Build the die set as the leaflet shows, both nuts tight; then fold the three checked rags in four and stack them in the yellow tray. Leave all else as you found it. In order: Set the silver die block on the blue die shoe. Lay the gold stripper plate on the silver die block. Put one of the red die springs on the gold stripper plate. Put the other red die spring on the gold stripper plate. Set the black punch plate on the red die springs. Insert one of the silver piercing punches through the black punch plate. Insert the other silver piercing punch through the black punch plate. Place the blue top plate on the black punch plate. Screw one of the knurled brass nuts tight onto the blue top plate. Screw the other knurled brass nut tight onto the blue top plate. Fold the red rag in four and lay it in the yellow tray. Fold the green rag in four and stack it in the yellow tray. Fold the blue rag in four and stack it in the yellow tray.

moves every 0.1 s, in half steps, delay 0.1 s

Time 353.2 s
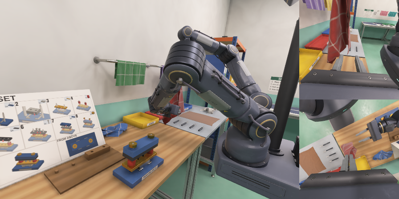C511 R549508476505600493418500442003e620470494 L543559458554531578582500443037e522497348

R500498500500488500500 L506500504
hold
hold
hold
hold
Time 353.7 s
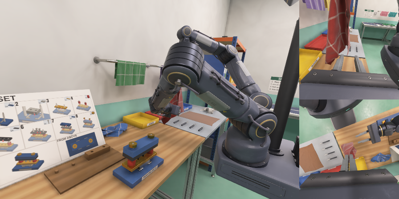C511 R548508476506600493422500438003e619471494 L544559459554531578582500443034e522498348

hold
hold
hold
hold
hold
hold
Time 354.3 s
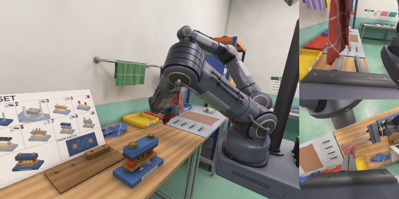C511 R548508476506600493421500438003e619471494 L544559459554531578582500443034e522498348

hold
hold
hold
hold
hold
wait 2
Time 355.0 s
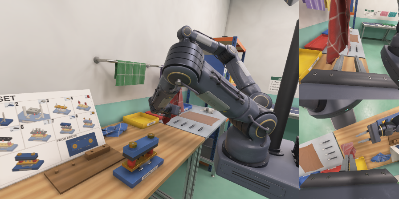C511 R548508476506600493421500438003e619471494 L544559459554531578582500443034e522498348

hold
hold
hold
L506500504
L509502510
L513504517
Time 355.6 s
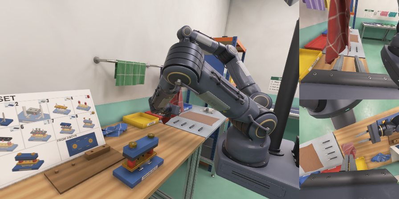C511 R548508476506600493421500438003e619471494 L544559460554531578582500443034e522498349

L515506523
L517508525
L517510527
L517508527
L515508525
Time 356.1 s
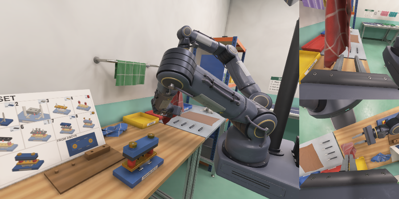C511 R548508476506600493421500438003e619471494 L548561466554531578582500443034e518502354

L515506523
L513506519
L509504514
L508502508
hold
